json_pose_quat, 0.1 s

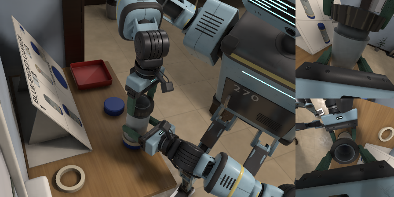R 413 -274 186, 0 1 -100, 100 -4 -1, 81. L 412 -281 90, -9 -98 -17, -100 9 0, 71. Camera 930 27 782, -64 -35 -69, -59 79 15
{"right": {"position": [0.413, -0.274, 0.186], "rotation": [0.004, -0.720, -0.694, -0.001], "gripper": 0.081}, "left": {"position": [0.412, -0.281, 0.090], "rotation": [0.475, 0.517, -0.565, 0.434], "gripper": 0.071}}

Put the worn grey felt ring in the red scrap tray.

{"right": {"position": [0.412, -0.275, 0.215], "rotation": [0.004, -0.714, -0.700, -0.001], "gripper": 0.071}, "left": {"position": [0.411, -0.282, 0.090], "rotation": [0.476, 0.516, -0.565, 0.433], "gripper": 0.062}}
